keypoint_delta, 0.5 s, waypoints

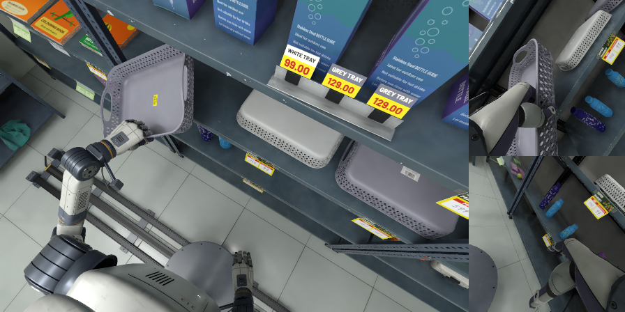R 0 1085 -91, 4 99 9, -8 -9 99, 96, tips 15 -12 123, 21 106 124, 4 106 125, -13 107 122, -28 104 102. L -302 762 343, 16 86 48, -73 43 -53, 0, tips 32 -51 120, 21 -55 126, 5 -42 121, -12 -47 119, -27 -52 109. Base. Camera 1767, -2 94 34, 100 2 0

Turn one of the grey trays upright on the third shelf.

R500500500 L527484520508513467522514463t489481490i499518492m500499500r500500500l500500500 B500500500
